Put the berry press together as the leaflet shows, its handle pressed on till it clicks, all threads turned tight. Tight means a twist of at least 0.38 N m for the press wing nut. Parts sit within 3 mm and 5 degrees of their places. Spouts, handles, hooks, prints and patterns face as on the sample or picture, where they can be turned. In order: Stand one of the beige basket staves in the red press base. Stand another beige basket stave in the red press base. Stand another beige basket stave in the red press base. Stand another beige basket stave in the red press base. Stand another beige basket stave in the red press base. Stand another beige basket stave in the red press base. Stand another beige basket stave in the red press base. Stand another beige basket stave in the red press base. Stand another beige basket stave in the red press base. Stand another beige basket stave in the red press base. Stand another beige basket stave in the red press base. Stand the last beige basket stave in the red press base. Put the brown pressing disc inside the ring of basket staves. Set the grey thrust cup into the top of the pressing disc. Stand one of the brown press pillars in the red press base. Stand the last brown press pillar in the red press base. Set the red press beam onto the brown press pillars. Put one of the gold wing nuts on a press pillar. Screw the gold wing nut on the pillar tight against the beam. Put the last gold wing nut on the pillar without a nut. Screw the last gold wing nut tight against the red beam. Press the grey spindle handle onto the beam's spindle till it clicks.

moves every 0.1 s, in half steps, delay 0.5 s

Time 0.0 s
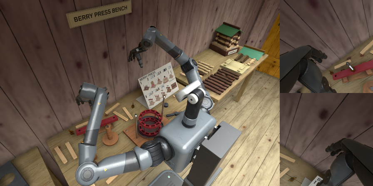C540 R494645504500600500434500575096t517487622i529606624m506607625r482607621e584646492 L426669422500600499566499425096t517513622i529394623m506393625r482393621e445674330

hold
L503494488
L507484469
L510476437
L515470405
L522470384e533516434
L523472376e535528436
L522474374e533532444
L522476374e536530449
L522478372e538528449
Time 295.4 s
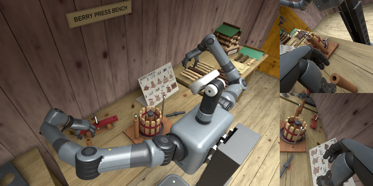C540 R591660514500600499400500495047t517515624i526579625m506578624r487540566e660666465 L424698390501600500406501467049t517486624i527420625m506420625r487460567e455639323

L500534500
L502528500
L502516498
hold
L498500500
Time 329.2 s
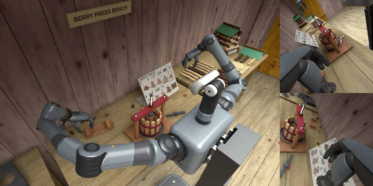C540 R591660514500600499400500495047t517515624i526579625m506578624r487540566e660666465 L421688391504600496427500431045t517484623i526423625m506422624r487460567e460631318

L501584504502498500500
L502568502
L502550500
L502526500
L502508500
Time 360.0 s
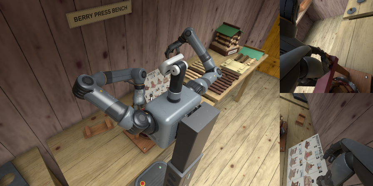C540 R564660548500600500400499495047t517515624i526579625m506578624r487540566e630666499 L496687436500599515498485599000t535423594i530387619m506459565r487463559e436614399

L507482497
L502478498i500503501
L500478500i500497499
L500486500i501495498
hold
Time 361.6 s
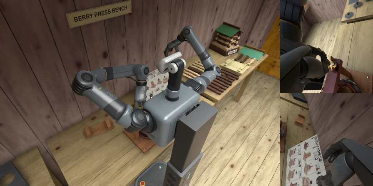C540 R562655548500600499400500495047t517515624i526579625m506578624r487540566e630660499 L498677434500599515505485599000t535423594i530390621m506459565r487463559e438605399

R500476500e503470497 L500476500e499466504
L500490500
hold
hold
hold
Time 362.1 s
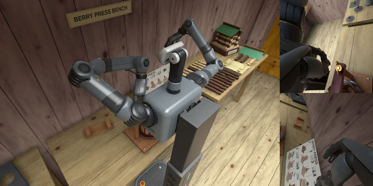C540 R562642548500600499400500495047t517515624i526579625m506578624r487540566e630648499 L498664434500599515505485599000t535423594i530390621m506459565r487463559e438593399

hold
R482496490500488500500i500499500m500499500 L491488494500490500500
R462496479500474500500 L478480487498480500500
R443504471500464500500 L464482480498470500500
R431512468500456500500 L452488475498462500500
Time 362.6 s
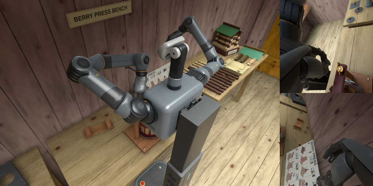C540 R562640548500600499400500495047t517515624i526579625m506578624r487540566e631646499 L498662434500599515505485599000t535423594i530390621m506459565r487463559e438591400

R422518464500448500500 L443490471496454499500
R416524461500444502500 L436490467496448499500
R415532459500440502500 L432490466496442499500
R413536456500438502500 L428492464497440497500
R413540456500438502500e421520544 L427494461497440497500
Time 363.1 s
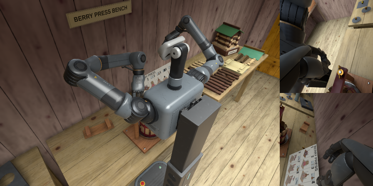C540 R554641544501600499403500475046t517515624i526578625m506578624r487540566e627642503 L492659431497599514488486598000t535423594i530390621m506459565r487463559e434593388

R415546459500438500500e420510538 L427494461497440497500
R419550459502438500500e421500532 L427494461497440497500
R423554460500438502500e425488526 L428496464497440497500
R426560463500440502500e421488522 L428496464497440497500
R430564464500440500500e418492517 L428496464497440497500
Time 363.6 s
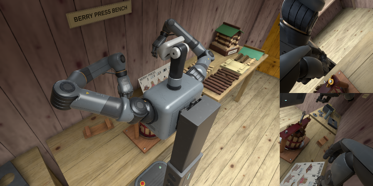C540 R531649533500600499431500427046t517515624i526578625m506578624r487540566e609643514 L474656422494600508440490579000t535423594i530390621m506459565r487463559e431602359

R434570465500438500500e417486512 L429498462499440496500
R439576470500438502500e421484507 L427500461499442496500
R443580471502438502500e422490501 L428500464499442496500
R449584472502438500500e417490496 L432502464500444498500e533522462
R456588476500438500500e418488492 L439504468500450498500e527526469
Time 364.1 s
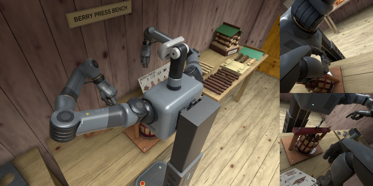C540 R510664522501600500483500401046t517515624i526578625m506578624r487540566e587641521 L454655411495600501406495534000t535423594i530390621m506459565r487463559e439612336

R462590479500438502500e421488487 L449506472500456498500e524518477
R465594482502438502500e424490481 L456510478500462498500e520510482
R472596486502438500500e429502478 L461512481500470498500
R478596489500438500500e436530476 L472516486502482500500
R480596489500438502500e448544474 L482518490
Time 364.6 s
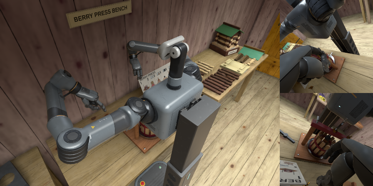C540 R494686514501600500541500409046t517515624i526578625m506578624r487540566e564638521 L435656401499600499402499480000t535423594i530390621m506459565r487463559e448619324

R486594491500442502500e456544476 L491512496
R491586494502448502500e466538478 L498504500
R495578497502454500500e474536480
R497566497500460500500e480528481
R499560496500468500500
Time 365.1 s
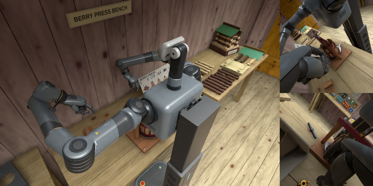C540 R486712510501600500585499447046t517515624i526578625m506578624r487540566e545642515 L424659396501600500411501454000t535423594i530390621m506459565r487463559e452621321

R498552498502478502500
R500546500502490502500
R500534500
R500518500500500500500
hold
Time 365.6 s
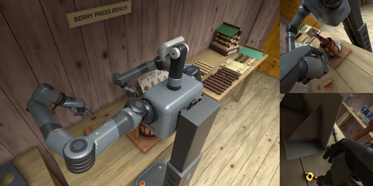C540 R484733509501600500599499488046t517515624i526578625m506578624r487540566e538651509 L424660395500600500411500454000t535423594i530390621m506459565r487463559e452621321

hold
hold
R500518500
R500538500
R500544498
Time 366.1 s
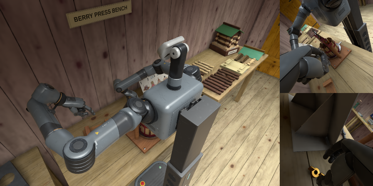C540 R484742509500600500600500496046t517515624i526578625m506578624r487540566e536656507 L424660396500600500411500454000t535423594i530390621m506459565r487463559e452621321

R500538500
R500532500
R500526500
R500522498
R500520500
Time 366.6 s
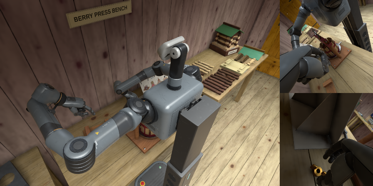C540 R484749509500600500600500495046t517515624i526578625m506578624r487540566e535659505 L424660395500600500411500454000t535423594i530390621m506459565r487463559e452621321

R500512500
hold
R502500500
Rt500503500i500497500m500497500
Rt500505500i500495500m500495500
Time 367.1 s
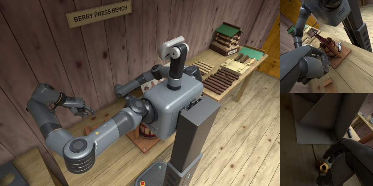C540 R483756509500600500600500496046t517515624i526578625m506578624r487540566e533664501 L424660395500600500411500454000t535423594i530390621m506459565r487463559e452621321

Rt500505500i499494500m500495500
Rt500505500i499494500m500495500
Rt500505500i499494500m500495500
Rt500505500i499494500m500495500
Rt500506500i499494500m500495500
